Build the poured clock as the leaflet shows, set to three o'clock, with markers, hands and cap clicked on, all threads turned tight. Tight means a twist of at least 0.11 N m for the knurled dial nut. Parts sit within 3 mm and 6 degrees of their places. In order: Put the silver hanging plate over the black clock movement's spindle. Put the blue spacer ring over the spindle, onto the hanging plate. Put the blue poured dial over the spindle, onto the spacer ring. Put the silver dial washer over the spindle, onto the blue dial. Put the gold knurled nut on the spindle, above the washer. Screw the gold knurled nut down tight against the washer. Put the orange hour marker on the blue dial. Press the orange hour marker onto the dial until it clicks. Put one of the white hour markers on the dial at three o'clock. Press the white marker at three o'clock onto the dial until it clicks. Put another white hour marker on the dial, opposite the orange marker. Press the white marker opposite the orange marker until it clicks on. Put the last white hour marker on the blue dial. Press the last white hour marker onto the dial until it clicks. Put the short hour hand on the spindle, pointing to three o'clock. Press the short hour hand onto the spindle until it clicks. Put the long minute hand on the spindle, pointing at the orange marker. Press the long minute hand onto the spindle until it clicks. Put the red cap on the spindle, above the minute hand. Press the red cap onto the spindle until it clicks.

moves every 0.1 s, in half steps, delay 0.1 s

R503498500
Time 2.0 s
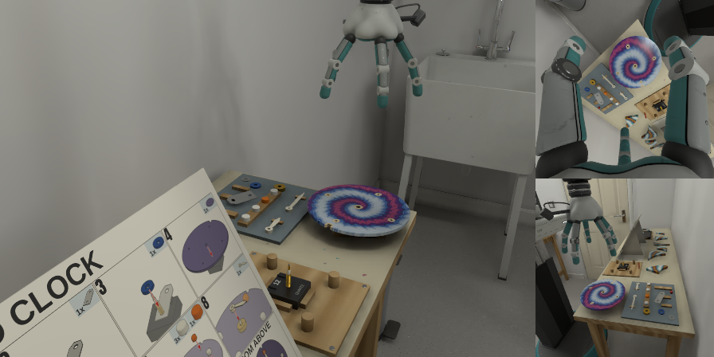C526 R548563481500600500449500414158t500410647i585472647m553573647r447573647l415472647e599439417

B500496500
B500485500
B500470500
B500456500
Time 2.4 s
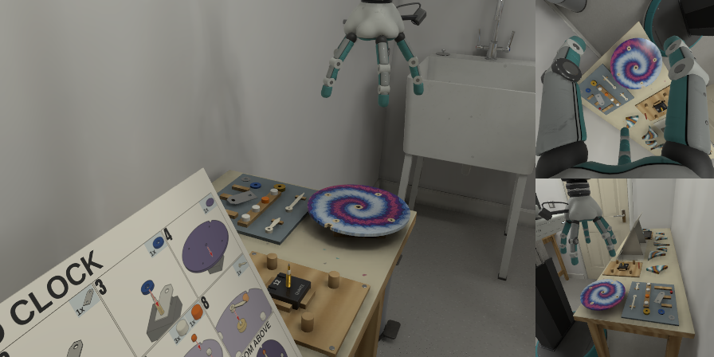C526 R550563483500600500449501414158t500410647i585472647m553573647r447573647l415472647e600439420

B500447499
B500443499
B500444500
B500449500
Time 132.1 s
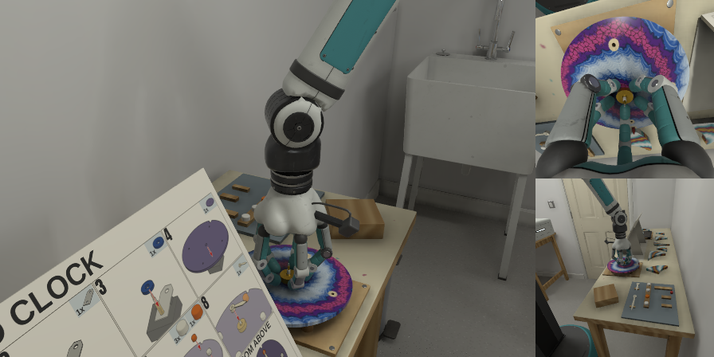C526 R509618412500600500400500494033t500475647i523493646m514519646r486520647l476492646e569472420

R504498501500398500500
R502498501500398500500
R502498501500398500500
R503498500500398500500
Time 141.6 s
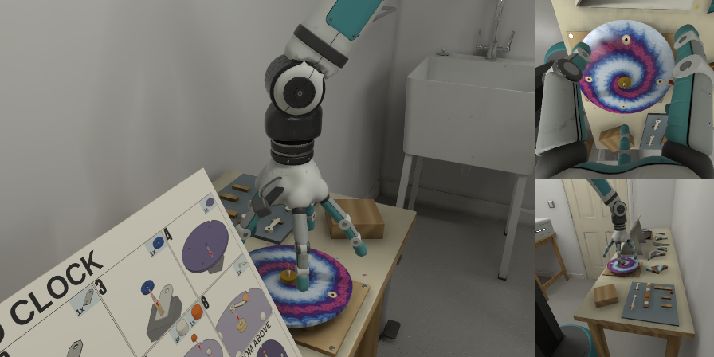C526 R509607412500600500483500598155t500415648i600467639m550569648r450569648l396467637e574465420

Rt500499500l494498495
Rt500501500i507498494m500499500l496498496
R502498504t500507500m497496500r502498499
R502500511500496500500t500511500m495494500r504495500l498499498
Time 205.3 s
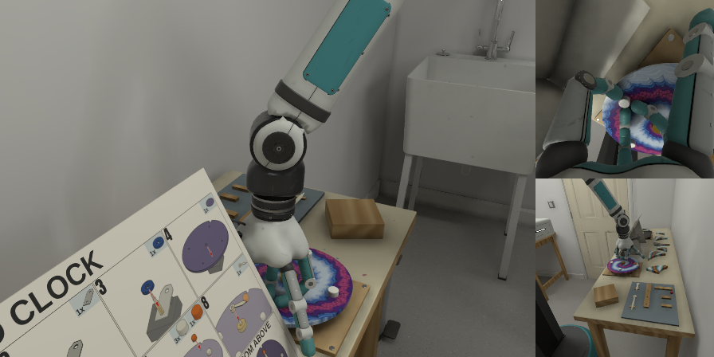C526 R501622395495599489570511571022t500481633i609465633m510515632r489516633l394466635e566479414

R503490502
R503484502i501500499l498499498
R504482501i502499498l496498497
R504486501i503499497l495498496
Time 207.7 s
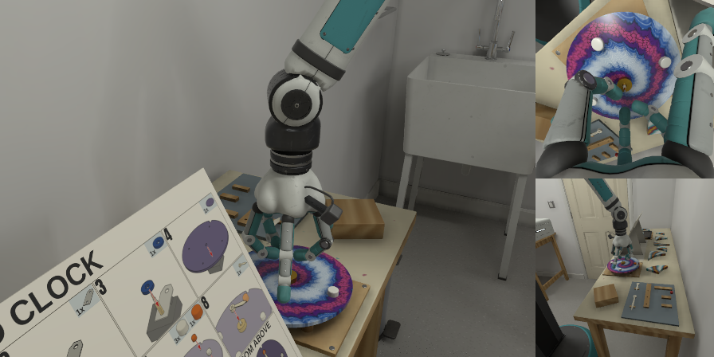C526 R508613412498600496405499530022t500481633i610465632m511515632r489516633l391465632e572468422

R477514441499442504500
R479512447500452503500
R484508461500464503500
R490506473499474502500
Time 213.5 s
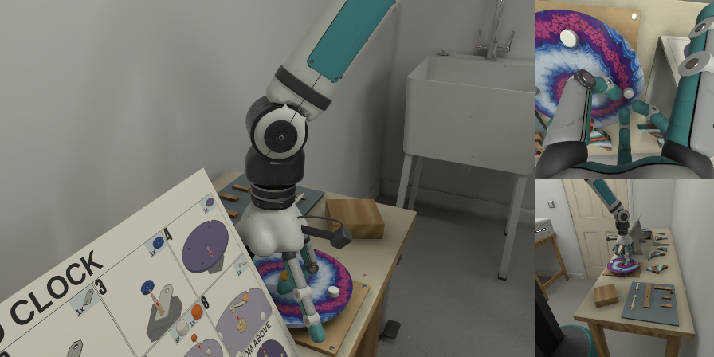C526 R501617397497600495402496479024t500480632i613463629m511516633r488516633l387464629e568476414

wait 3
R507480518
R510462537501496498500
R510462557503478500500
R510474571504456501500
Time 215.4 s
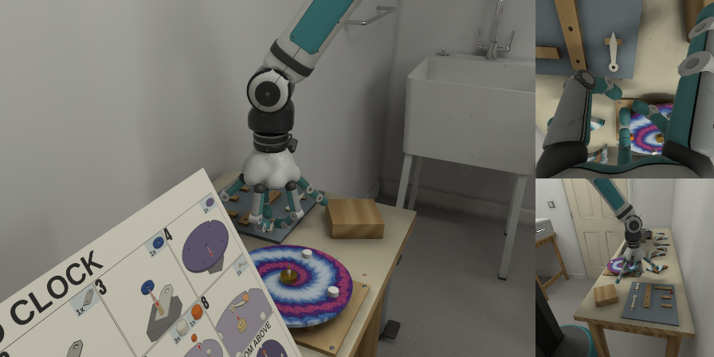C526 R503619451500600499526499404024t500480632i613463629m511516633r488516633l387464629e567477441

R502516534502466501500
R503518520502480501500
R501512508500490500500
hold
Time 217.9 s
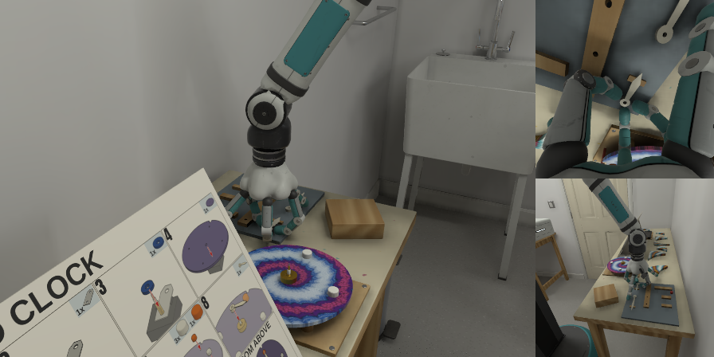C526 R502629460500600500553500415023t500480632i613463629m511516632r488516632l387464629e563486446

hold
Rt500504500m497496500r503496500
Rt500504500m497496500r503496500
Rt500504500m497496500r503496500
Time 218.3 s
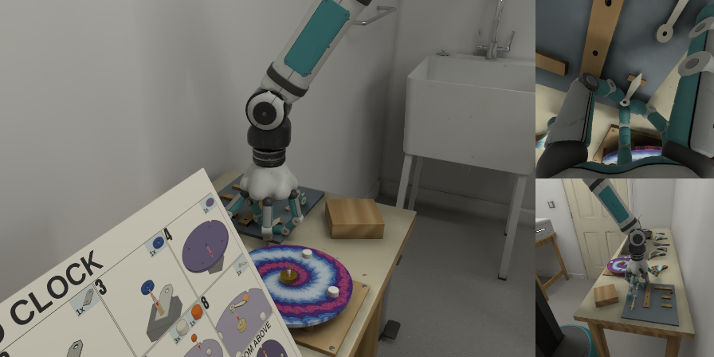C526 R502629459500600500553500415014t500485632i613463629m509512633r491512632l387464629e563486446

Rt500499500m500499500r503496500
Rt500501499m499499499r501499499
Ri498501502l502500501
R503500502i497501503r500500499l503501502
Rl503501502
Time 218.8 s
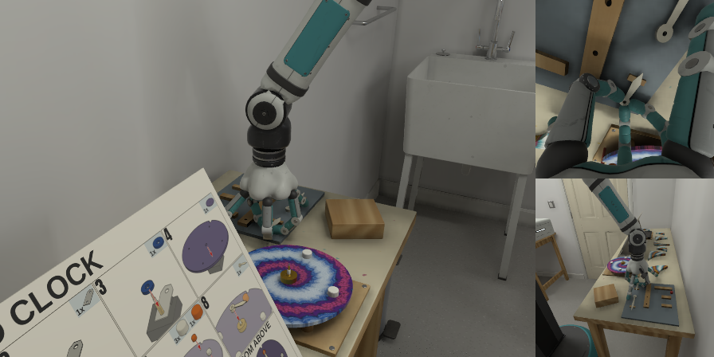C526 R502629460500600500553500415011t500486632i612463630m508511633r492510633l389464631e563486446

Ri498501502l504501504
hold
R503498500
R503492500i499500501m500498499l501500500
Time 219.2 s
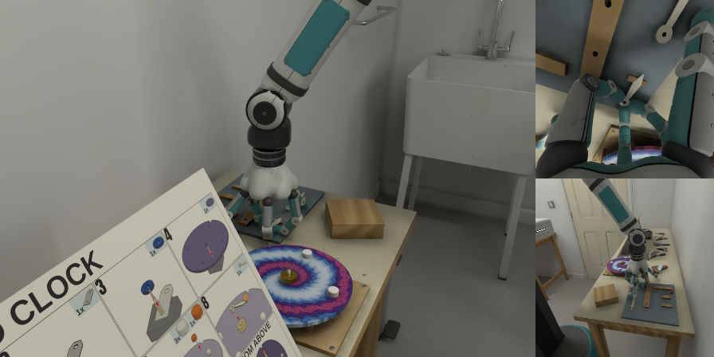C526 R502629460500600500553500415011t500486632i610464632m508511633r492511633l392465634e563486446

R503482500
R504470488
R507464470
R511462441502498501500
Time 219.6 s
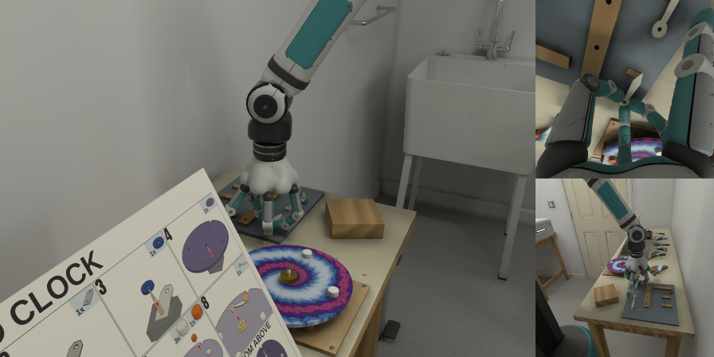C526 R503625458500600500553500415011t500486633i609464633m508511633r492511633l396466637e564483446

R514464416
R517466399500496500500
R519466393498496499500
R518466394498496499500
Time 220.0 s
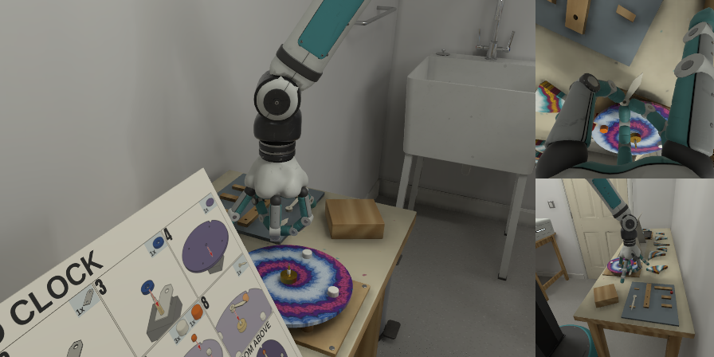C526 R505618438500600501555501417011t500486633i609464633m508511633r492511633l397466637e567475436

R518468401
R515474415500498500500
R514482431
R511496451498498499500
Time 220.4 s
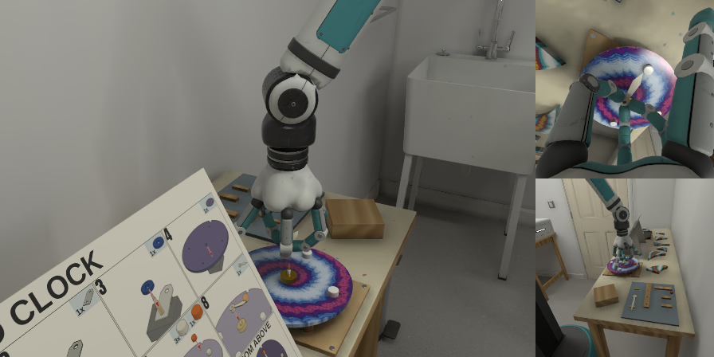C526 R508612418500600501557501418011t500486633i609464633m508511633r492511633l397466637e571469424

R507508470
R505508486
hold
hold
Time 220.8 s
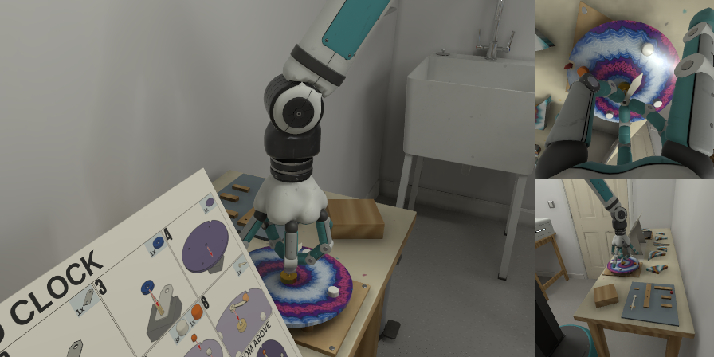C526 R510613412501600500557500418011t500486633i609464633m508511633r492511633l397466637e571469420

R502496501
hold
R502498501
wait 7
R503498500
R503500500
R503506500
R503510500
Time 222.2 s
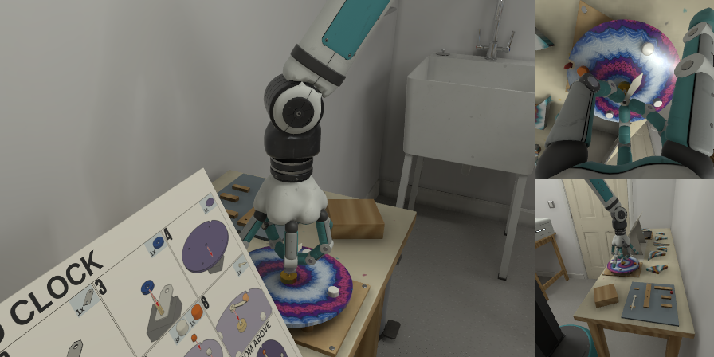C526 R509613412501600500557500418011t500486633i609464633m508511633r492511633l397466637e571469420

R503512500
R504512501
hold
R502500501
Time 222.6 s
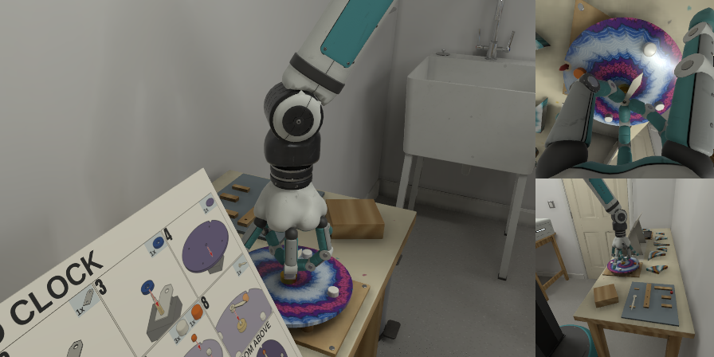C526 R510616412501600500557500418011t500486633i609464633m508511633r492511633l397466637e570471419

R502498501
hold
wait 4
R502498501499498502500
R502500501
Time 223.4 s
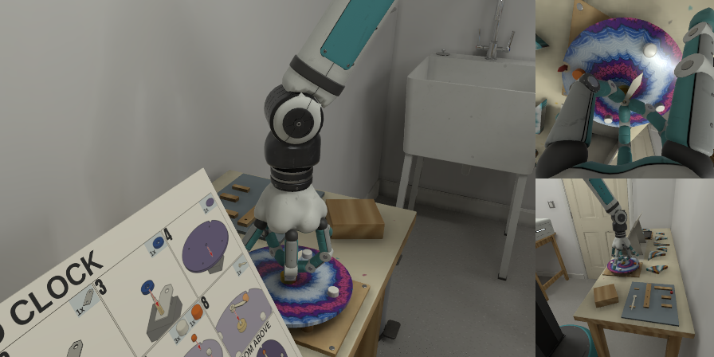C526 R510616412500600500557500418011t500486633i609464633m508511633r492511633l397466637e570472419

R504506501
R504512501
R503508500
R502502501
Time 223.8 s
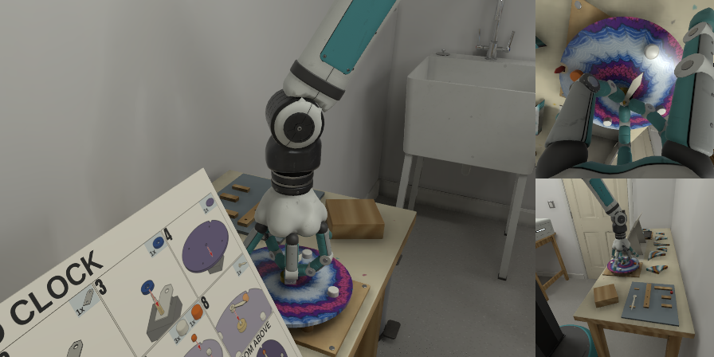C526 R510618412500600500558500419011t500486633i609464633m508511633r492511633l397466637e569473420

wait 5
Rm499500500l497499498
Rt500501500m500499500l499500500
Rt500499500m501500500r500501500
Rm501501500r499501500
Rt500498500r499502500
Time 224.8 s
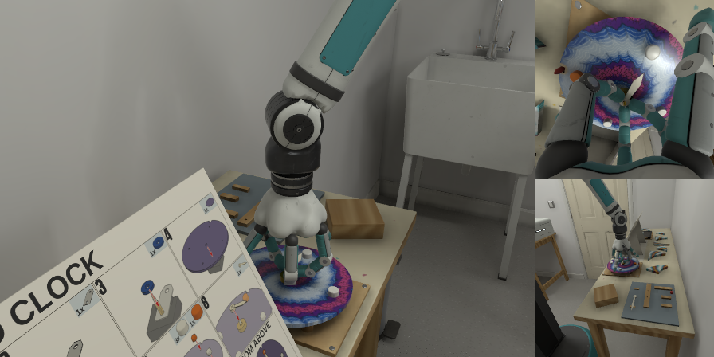C526 R510619412500600500558500419013t500485633i609464633m509511633r492511633l397466638e569473420

Rt500498500m501502500r499502500
Rt500496500m502503500r498503500
Rt500497500i502500499l495498496
Ri503499497
Rl492498493
R503488500i503499497l495499496
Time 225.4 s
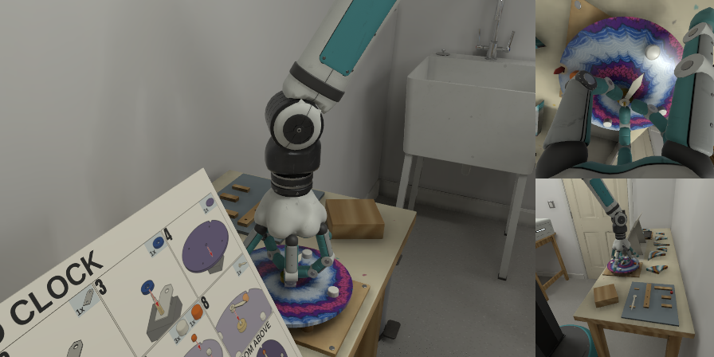C526 R510619412500600500558500419020t500481633i609464632m511514633r490514633l395465636e569473420

R503472500i504499496
R503470500l496499497
Rl496499496
R502496501l497499497
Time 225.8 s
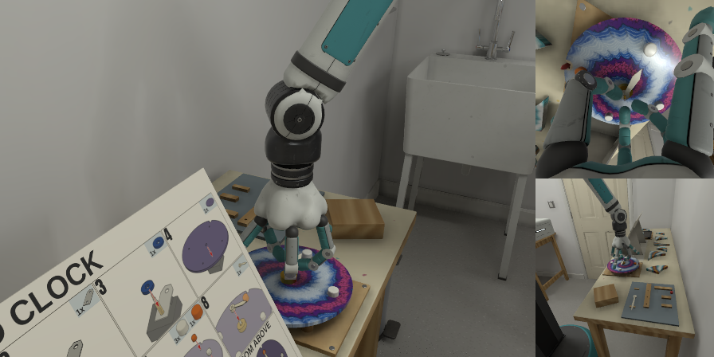C526 R510615412500600500558500419021t500481633i610464632m511515633r490515633l390465632e571470420

Rl497499497
hold
Rl496498496
hold
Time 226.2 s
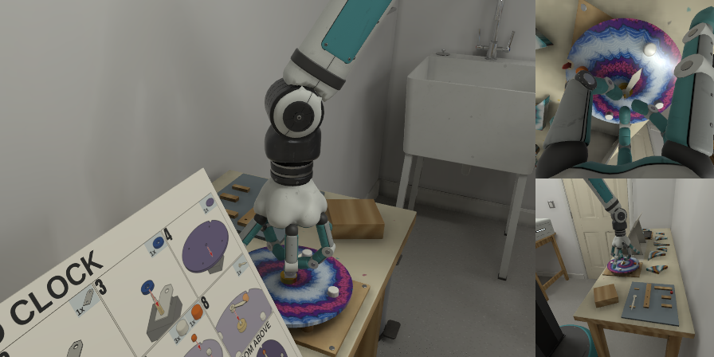C526 R509614412500600500558500419021t500481633i610464632m511515633r490515633l390464632e571470420

Rl497499497
Rl499500499
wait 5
Rt500504500i503499497m497497500r502497500
Rt500505500m497496500r503496500
Rt500505500m497496500r503496500
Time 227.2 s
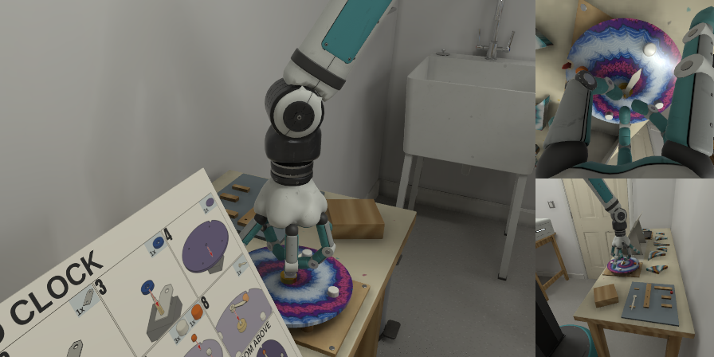C526 R509614412500600500558500419020t500482633i610464632m511514633r490514633l389464631e571470420

Rt500501499m499498499r501499499
Rt500505496i501500499m497495496r503496496l501500500
Rt500501499i503499497m499499499r500499499l499499499
R504504501t500505497i501500499m497496497r503496497l500500499
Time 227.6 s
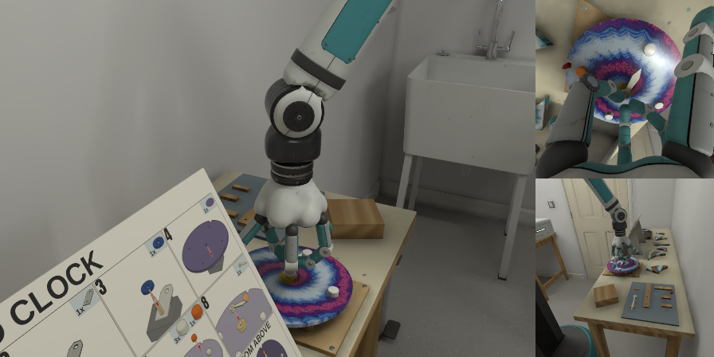C526 R509614412500600500558500419010t500487631i610464632m508510632r492511632l389464631e571470420

R503514502t500507495i499500501m495494495r505494495l501500501
R502518501t500510492i496501504m493492492r507492493l505502504
R502518501t500497504i504499496m500502502r499502503l497499497
R503520500i504499496m501504504r499504504
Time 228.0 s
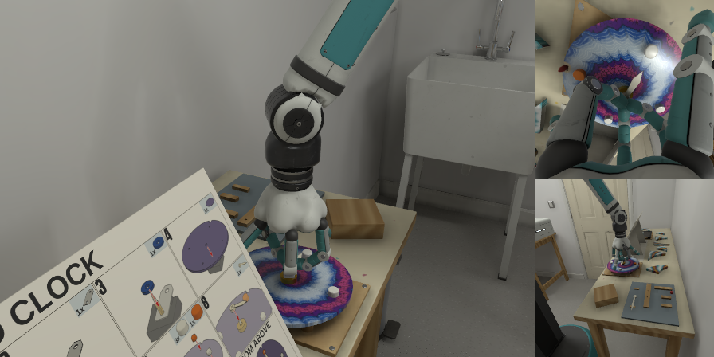C526 R509617412500600500558500419000t500493627i608465634m506506629r494506629l391464633e570472420

R503526500t500495506m500502503r499502503l496499496
R506528499t500497505i498500501m498499499r501499499l503501502
Rt500500504i494502505m496496497r503496497l505502505
R506520499t500503502m494493494r505493494l506502505
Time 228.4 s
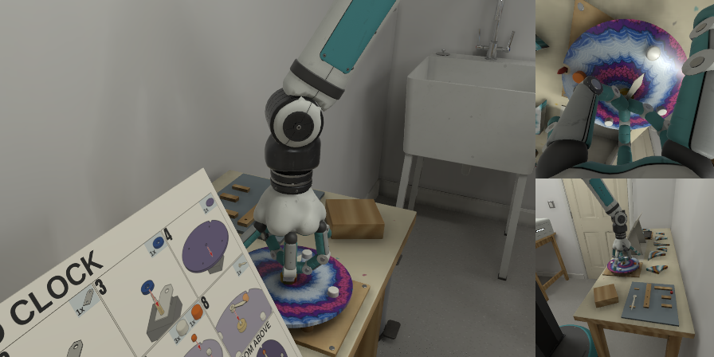C526 R509618412499600499558500419001t500494623i611464631m506508630r494508630l389464630e569473420

R506510499t500504502i494502505m494492494r506493494l506502505
R506502499i494502504l506502505
R506494499i494502504l506502504
R506492499i494502504l506502504
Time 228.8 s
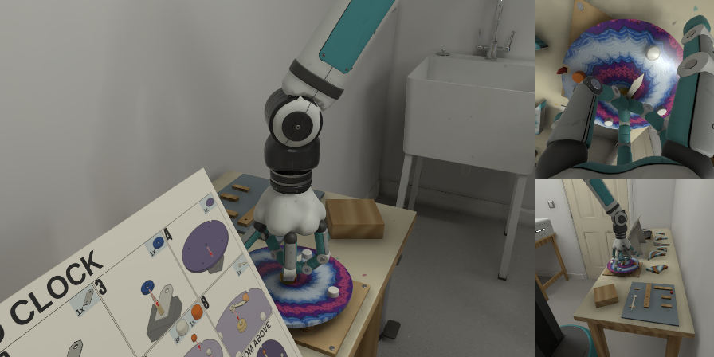C526 R509618412500600499558500419000t500494624i603467637m506508631r494507630l396466636e569473420

Ri493502504m495494495r505494495l506502504
Rt500503499i493502504m496496496r504496496l507502504
Rt500501500i493502504m497498498r502498498l507502504
Rt500500501i494502503m498500499r501500499
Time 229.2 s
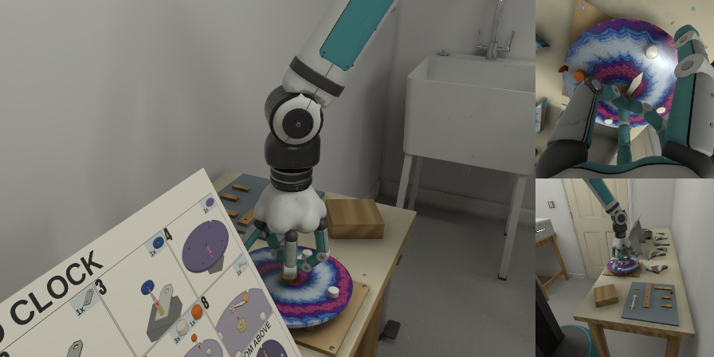C526 R509617412500600500558500419000t500494627i595469642m506506631r494506630l403468641e570472420

Ri499500501m499500500r501500500l500500501
R503498500t500501500i503499498m500499500r501500500l496499498
Rt500499500m501500500r500501500
Ri503499498m501501500r499501500
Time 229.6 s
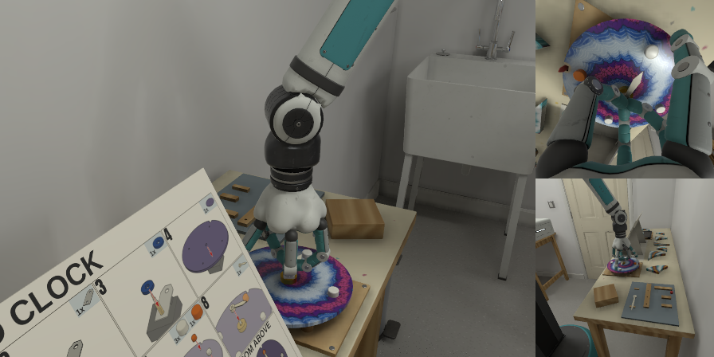C526 R509617412500600500558500419000t500494627i593470643m506506631r494506631l405469643e570472420

Rt500498500
Rt500498500m501502500r499501500
Rt500494501i502500499m503505500r497504500l499500499
Rt500492503i509497495m504506501r496506501l492497494
Rt500493504i513496491m503506501r496506502l488496492
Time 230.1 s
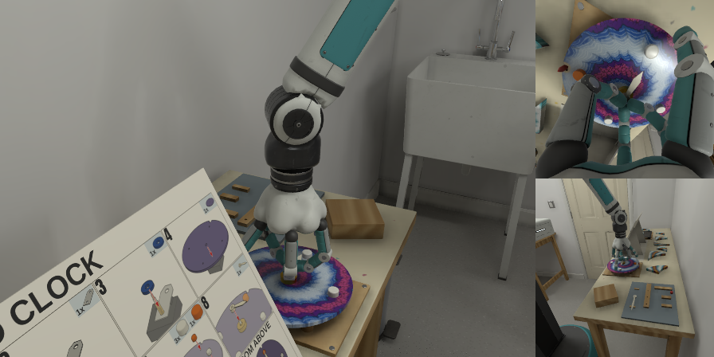C526 R509617412500600500558500419007t500489628i596469641m508509631r492509630l403469641e570472420

Rt500495504i513496491l488496491
R504496501i509497493r499503501l491497493
R503492500i506498495l495498495
R503488500t500499501m500501501l497499497
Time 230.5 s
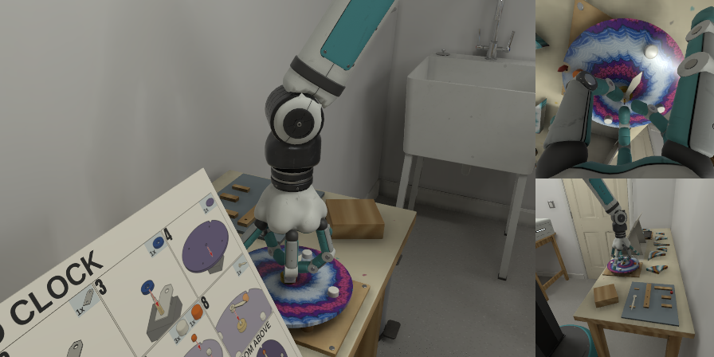C526 R510617412500600500558500419019t500483632i611464631m511514632r489514632l390464631e570472420

R502486501l499500499
R503488502l496499496
Rt500499500i501499498l496499496
R503496500
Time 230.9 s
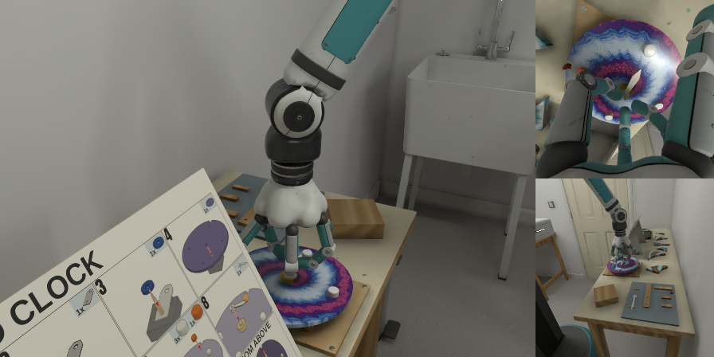C526 R510614412500600500558500419020t500482633i611464631m510515633r489515632l390464632e571470420

Ri502499498l497499497
Ri504499496l498499498
Ri504499496
Ri502500498l496499497
Ri503499497
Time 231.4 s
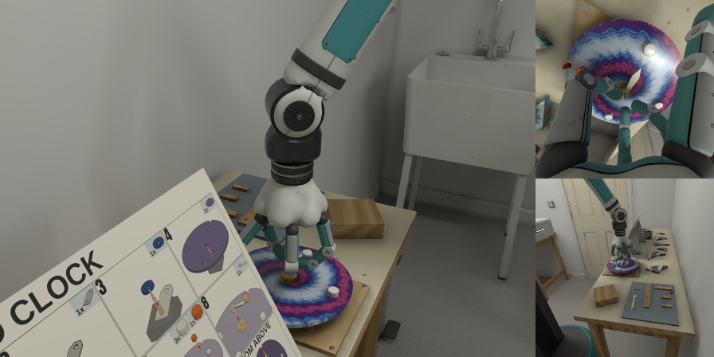C526 R510614412500600500558500419021t500481632i611464631m510515633r489515632l390464632e571470420

Rl498499498
Ri503499497
hold
hold
hold
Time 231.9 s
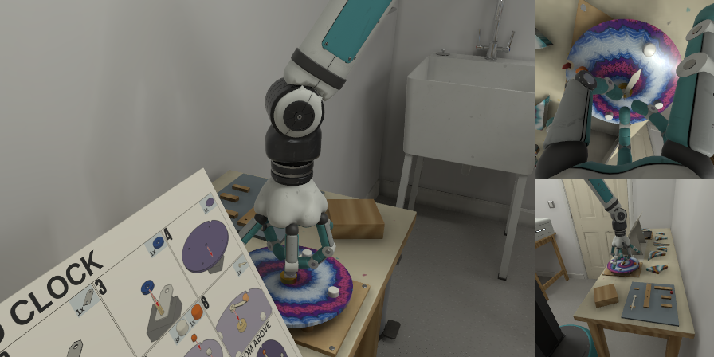C526 R509614412500600500558500419021t500481632i612464630m510515633r489515632l387463629e571470420

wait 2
R504478505500504500500t500499500m501501500r499501500
R503462512500510500500
R504468532500532500500t500499500
R505490551500554500500
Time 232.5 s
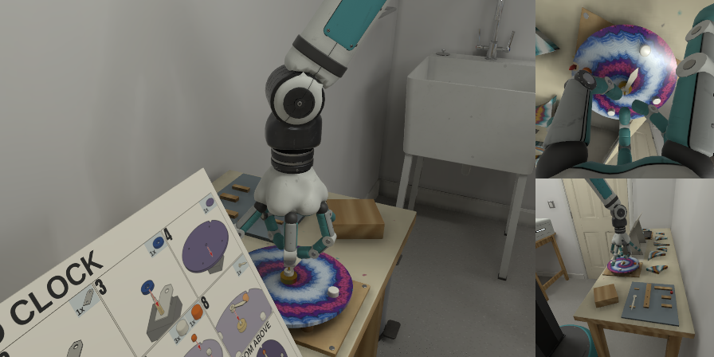C526 R510609414500600500552500415023t500481633i612464630m511515633r489516632l387463629e573467421

R506506564500566500500
R506512569500572500500
R507514572500574500500
R507514572500574500500
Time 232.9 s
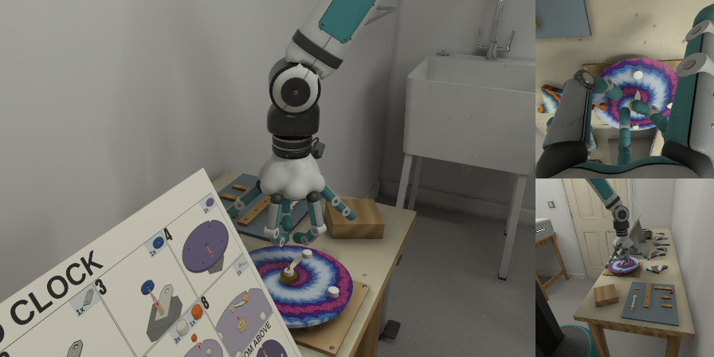C526 R510611428500600499504499400023t500480633i612464630m511516633r488516632l387463629e573467427

R507514572503574500500
R505514571503574500500
R505516571500576500500
R507516572500576500500
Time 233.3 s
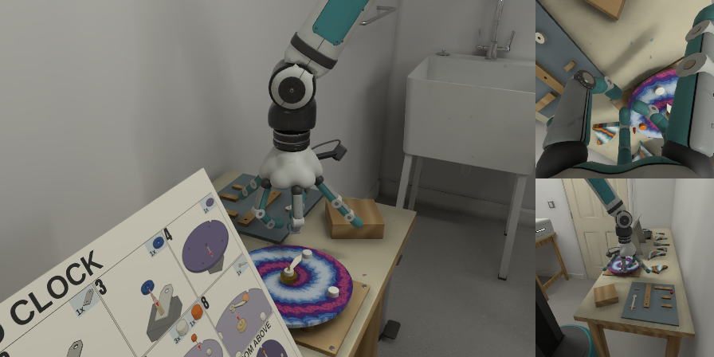C526 R511615443500600500449500414023t500480633i612464630m511516633r488516632l387463629e571469436

R507514572502574501500
R508514570502574501500
R508514570500574500500
R505514571500574500500
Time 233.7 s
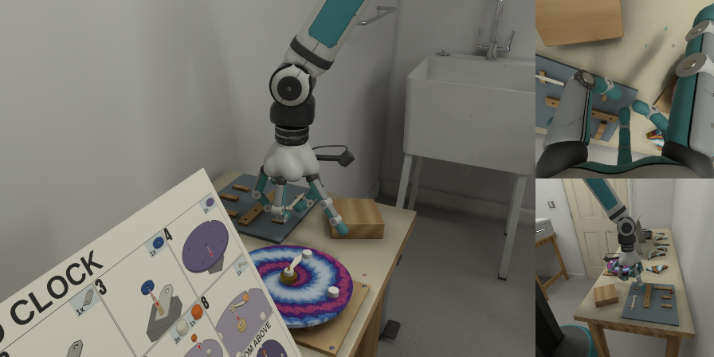C526 R512618459500600500410500456023t500480633i612464630m511516633r488516632l387463629e570472445

R506514566502570501500
R507514562502564501500
R505510554500556500500
R505508544500546500500
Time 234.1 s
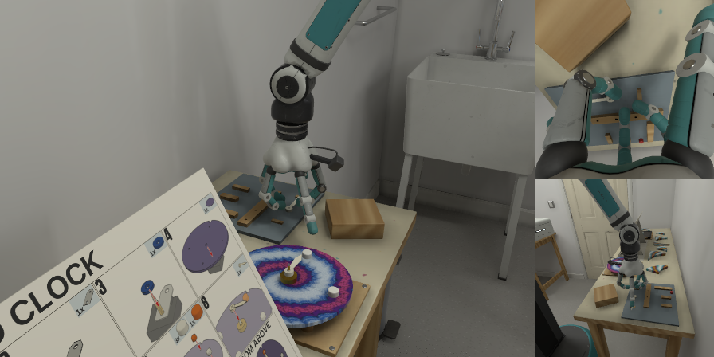C526 R513622473500600500400500506023t500480633i612464630m511516633r488516632l387463629e570476453

R504506532502536501500
R503504522502526501500
R503500512500512500500
hold
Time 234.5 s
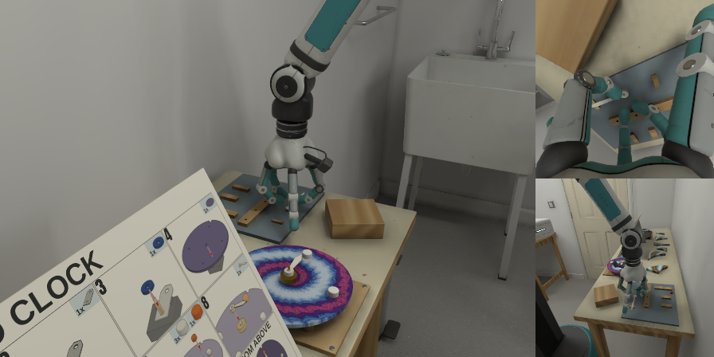C526 R513624480500600500405500530023t500480633i612464630m511516633r488516632l387463629e570479457

R502498501500500500500
hold
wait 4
R502512501
R500526503
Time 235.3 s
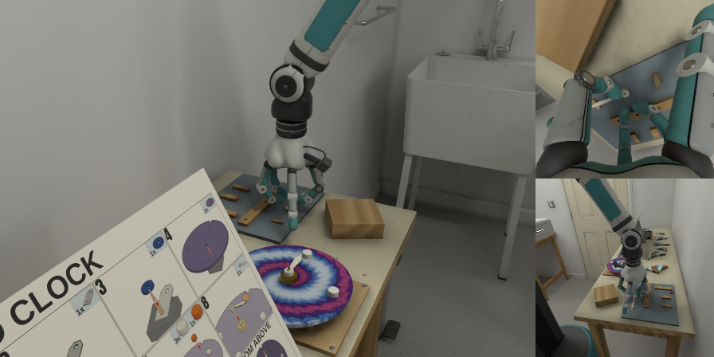C526 R513624480500600500405500530023t500480633i612464630m511516633r488516632l387463629e570479458

R502528501
R504520501
R503508500
hold
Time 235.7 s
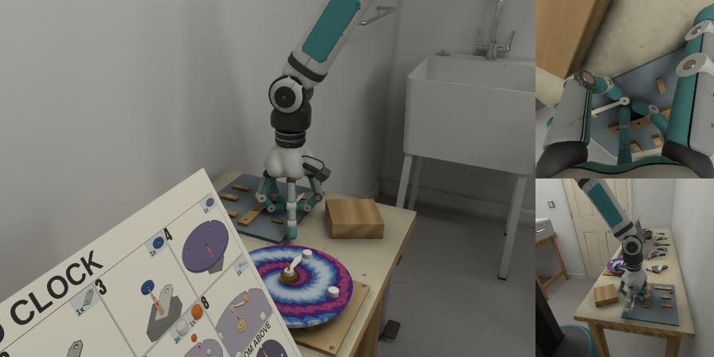C526 R513629480500600500405500530023t500480633i612464630m511516633r488516632l387463629e568483458

hold
Rm501501500
Rt500502500i501500499m499499500r501499500
Rt500505500m497496500r503497500
hold
Rt500505500m497496500r503496500
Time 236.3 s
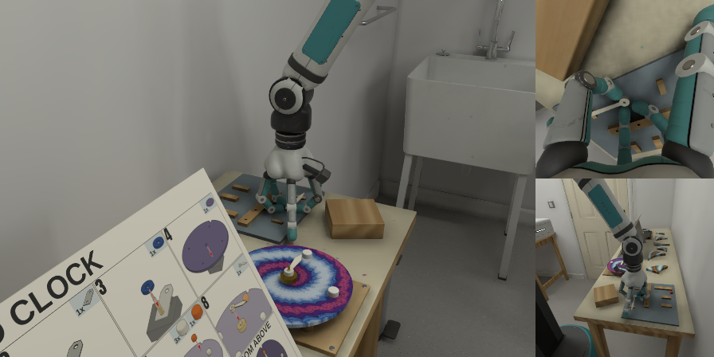C526 R513629480500600500405500530020t500482633i611464631m511515633r489515632l387463629e568483458

Rt500505500m497496500r503496500
Rt500505500m497496500r503496500
Rt500501500m500499500r500499500
Rt500501498i501500499m499499498r500499498l502501501
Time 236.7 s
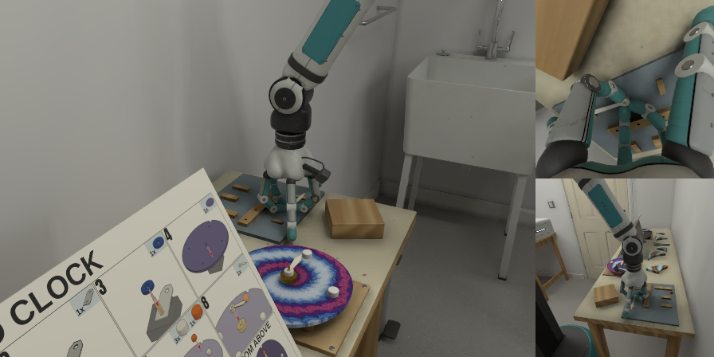C526 R513629480500600500405500530011t500487633i610464632m508511633r492511633l387463629e568483458

Ri500499500l503501503
Ri499500500l503501503
Rm500499499l505502504
Ri500501500r501500500l502501502
